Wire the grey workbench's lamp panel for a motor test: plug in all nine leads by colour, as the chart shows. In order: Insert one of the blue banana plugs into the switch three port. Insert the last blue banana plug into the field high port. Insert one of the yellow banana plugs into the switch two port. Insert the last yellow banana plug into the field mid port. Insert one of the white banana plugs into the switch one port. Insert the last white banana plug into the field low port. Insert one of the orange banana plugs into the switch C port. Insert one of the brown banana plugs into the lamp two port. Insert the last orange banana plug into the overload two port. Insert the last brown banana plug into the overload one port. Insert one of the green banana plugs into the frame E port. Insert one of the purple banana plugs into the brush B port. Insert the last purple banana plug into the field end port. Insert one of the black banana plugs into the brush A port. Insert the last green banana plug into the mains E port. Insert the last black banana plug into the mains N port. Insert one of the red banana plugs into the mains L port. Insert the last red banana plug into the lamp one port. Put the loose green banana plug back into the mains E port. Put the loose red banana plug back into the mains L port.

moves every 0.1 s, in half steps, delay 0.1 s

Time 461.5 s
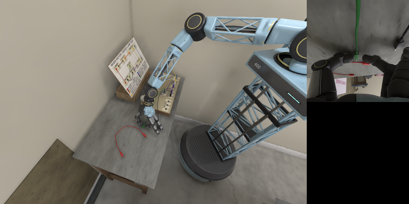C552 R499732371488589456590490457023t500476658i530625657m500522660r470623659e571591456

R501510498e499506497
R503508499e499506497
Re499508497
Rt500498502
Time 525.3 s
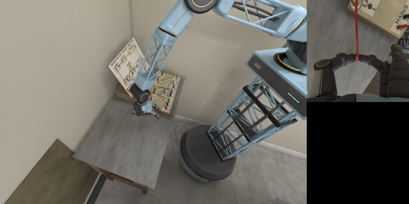C552 R502702380509597522599488513006t500483657i530601674m500512660r470594676e544531383

R532464552555466497500e503488374
R528468555558466500500e503504396
R525484557555466506500e503526396
R517498560553466511500e506546373
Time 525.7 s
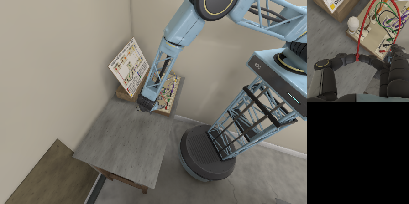C552 R507695392500583556593480530006t500483657i530601674m500512660r470594676e545530362

R510512559547466517500e510568360
R507518557543464522500e515588364
R506524559535464524500m500485492e517596387
R505526556528464525500e522604395
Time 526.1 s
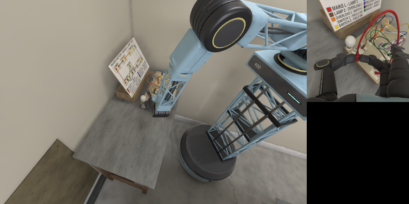C552 R509698405475561575587480546006t500483657i530601674m500512660r470594676e548545338

R504528549520466523500e520606420
R503534539512470520500e514598451
R502538528506478514500
R500534518504486511500
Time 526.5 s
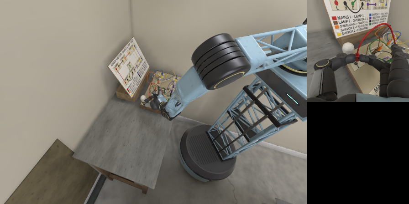C552 R509703414451547573578487561006t500483657i530601674m500512660r470594676e551563327

R503530508502492505500t500507497m500486493
R501520503i500499500m500488493r500500501
R500510500t500504499m500492496r500499501
Ri500499500
